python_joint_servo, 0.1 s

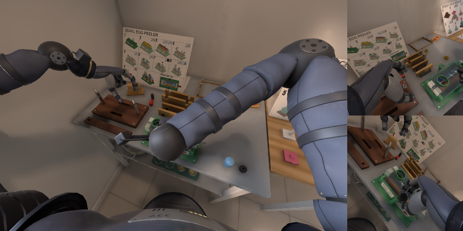R joints 101 3 -102 130 59 -95 124, 340 59 117, 0 0 -100, 100 9 0, 15, tips 9 31 123, 24 61 125, 2 60 125, -10 40 62, -21 39 56. L joints 104 75 -101 114 108 -48 17, 483 229 193, -17 -39 -91, -91 42 0, 64, tips 15 -7 124, 24 -86 125, 7 -86 126, -10 -40 66, -22 -39 59. Torso joints 688. Base. Head 6 52. Camera 124 9 542, 61 7 -79, 11 -99 0
right.servo_j([1.756, 0.048, -1.782, 2.269, 1.033, -1.650, 2.162])
right.gripper.move(0.015)
right.move_thumb(0.009, 0.031, 0.123)
right.move_index(0.024, 0.061, 0.125)
right.move_middle(0.002, 0.060, 0.125)
right.move_ring(-0.010, 0.040, 0.062)
right.move_little(-0.021, 0.039, 0.056)
left.servo_j([1.811, 1.303, -1.767, 1.988, 1.885, -0.845, 0.304])
left.gripper.move(0.064)
left.move_thumb(0.015, -0.007, 0.124)
left.move_index(0.024, -0.086, 0.125)
left.move_middle(0.007, -0.086, 0.126)
left.move_ring(-0.010, -0.040, 0.066)
left.move_little(-0.022, -0.039, 0.059)
torso.move(0.688)
base.move(0.000, 0.000, 0.000)
head.move(0.109, 0.913)

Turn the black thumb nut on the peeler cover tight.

right.servo_j([1.745, -0.023, -1.768, 2.206, 1.125, -1.763, 2.331])
right.gripper.move(0.000)
right.move_thumb(0.021, 0.063, 0.109)
right.move_index(0.021, 0.045, 0.118)
right.move_middle(0.005, 0.044, 0.117)
right.move_ring(-0.010, 0.040, 0.059)
right.move_little(-0.021, 0.039, 0.054)
left.servo_j([1.809, 1.305, -1.768, 1.990, 1.884, -0.842, 0.304])
left.gripper.move(0.065)
left.move_index(0.023, -0.086, 0.126)
left.move_middle(0.007, -0.087, 0.126)
left.move_ring(-0.010, -0.041, 0.065)
left.move_little(-0.021, -0.040, 0.059)
torso.move(0.689)
